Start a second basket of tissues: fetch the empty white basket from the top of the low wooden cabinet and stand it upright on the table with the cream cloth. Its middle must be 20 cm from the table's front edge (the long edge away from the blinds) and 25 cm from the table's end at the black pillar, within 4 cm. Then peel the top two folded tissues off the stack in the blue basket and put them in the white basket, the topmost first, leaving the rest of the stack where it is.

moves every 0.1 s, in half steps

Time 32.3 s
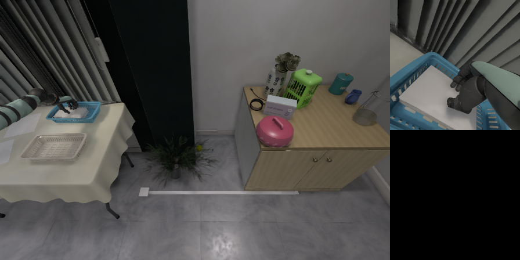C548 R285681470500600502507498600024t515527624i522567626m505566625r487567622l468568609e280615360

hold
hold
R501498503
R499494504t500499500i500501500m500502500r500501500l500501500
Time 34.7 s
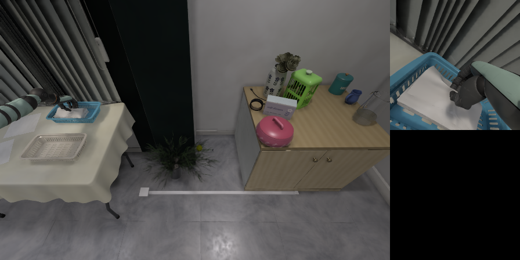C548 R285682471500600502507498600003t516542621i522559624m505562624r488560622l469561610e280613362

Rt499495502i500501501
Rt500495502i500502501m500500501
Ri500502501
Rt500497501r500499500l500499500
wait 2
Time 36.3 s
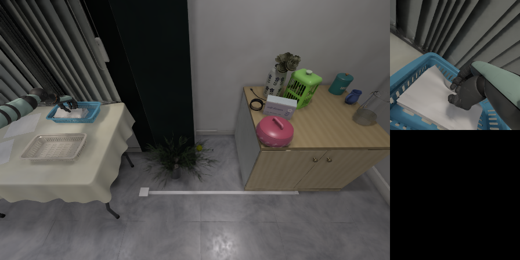C548 R285681471500600502507498600012t515535624i522561625m505562625r488557622l470557610e280613362

R500490500t500498500i500501500r500502500l500502500
R500492500t500496500i500502500m500501500r500505500l499506500
R500496500t500495500i500503500m500502500r499508500
Rl499506500
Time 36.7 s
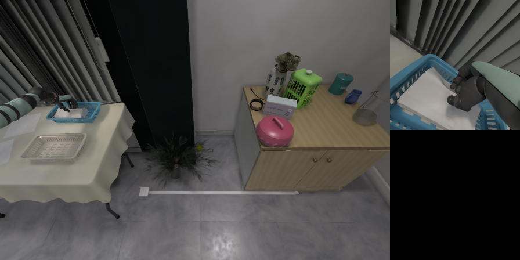C548 R285680471500600502507498600017t515531624i522563625m505563625r488561622l469562610e280614361

hold
Rt500505500i500497500m500496500r501494500l501494500
Rm500495500r501494500l501494500
Rt500505500i500496500m500495500r501494499l501494500
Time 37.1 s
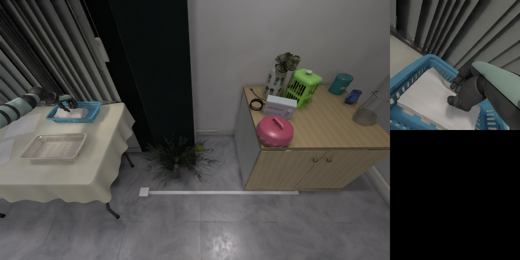C548 R285680471500600502507498600013t515533624i522562625m505561625r488560622l469560610e280614361

Rt500505500i500496500m500495500r501494499l501494500
Rt500504500i500496500m500495500r501494500l501494500
Rt500504500i500496500m500495500l501494500
Rt500505500i500496500m500495500r500495500l501493499
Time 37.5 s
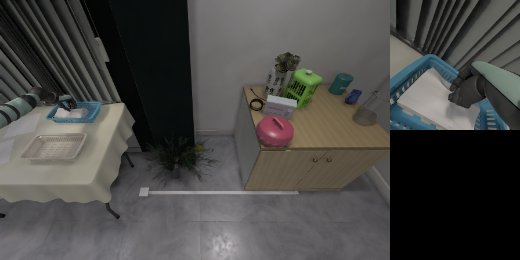C548 R285680471500600502507498600003t515538624i521557625m505555625r489553622l471553610e280614361

Rt500505500i500496500m500495500r501494500
R500496500t500505500i500496500m500495500
R500488500t500506500i500495500m500495500
R500478500i500495499
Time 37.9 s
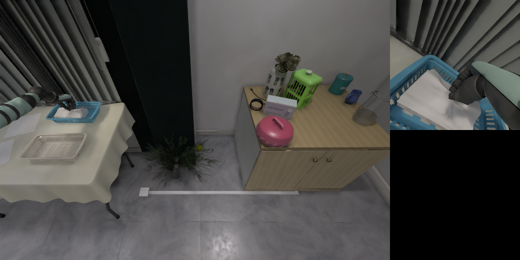C548 R285678471500600502507498600000t515541626i521554626m505551627r489548622l472548609e280614361

R500470500i499494499
R500460500t500511497m500495498
R501452498t502524491i499489496m500492496
R501448498t504536484i499483492m500488494
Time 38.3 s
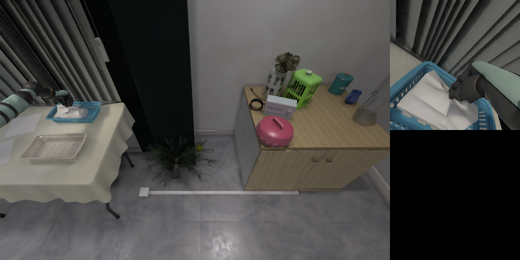C548 R285670471500600502507498600000t515543625i521550626m505550627r489547622l472548609e280615360

R500450500t505537482i499482492m500487493
R499464502i499482491
R500482500
hold
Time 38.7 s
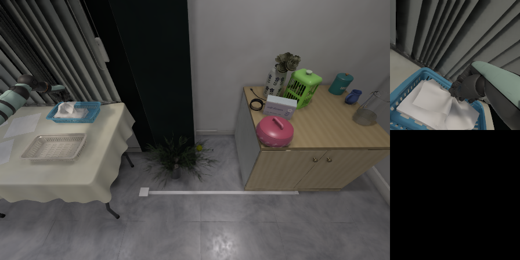C548 R285662471500600502507498600000t513548624i521553626m505551628r489547622l472548609e280615360

R500502500
hold
hold
hold
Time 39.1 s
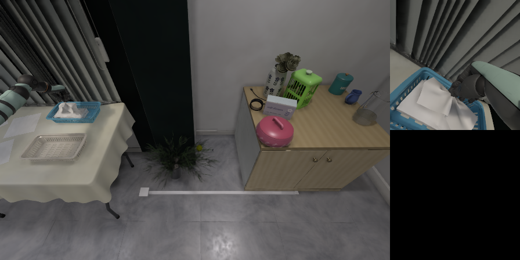C548 R285662471500600502507498600000t514549624i521553626m505551628r489547622l472548609e280615360

hold
hold
hold
hold
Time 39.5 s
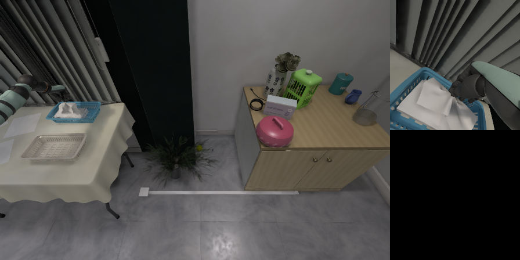C548 R285662471500600502507498600000t514549624i521553626m505551628r489547622l472548609e280615360

hold
R505496477504500501500
R512492450509502501500
R516494425510502499500
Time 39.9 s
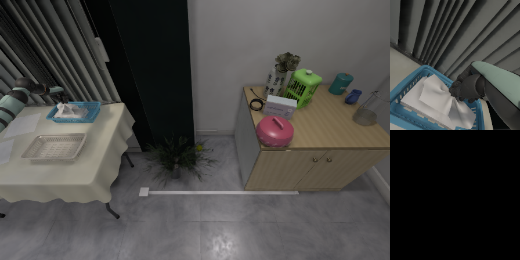C548 R287661464500600506508494599000t514549624i521553626m505551628r489547622l472548609e281621354

R517492413512502501500
R522494402513502499500
R523500393513500499500
R521504392513500499500
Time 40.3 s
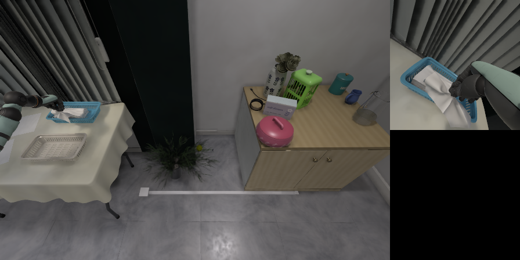C548 R291660442501599517509483598000t514549624i521553626m505551628r489547622l472548609e282637332

R524504391513500499500
R524504391512500501500
R524504391512500501500
R524508391513500499500
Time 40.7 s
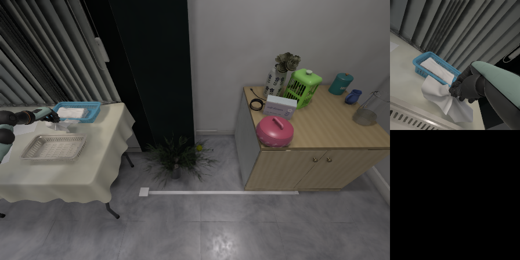C548 R296660419502596526509474596000t513549624i521553626m505551628r489547622l472548609e281645307

R523514393510500499500
R519536407
R516562429497500501500
R509580461490498501500
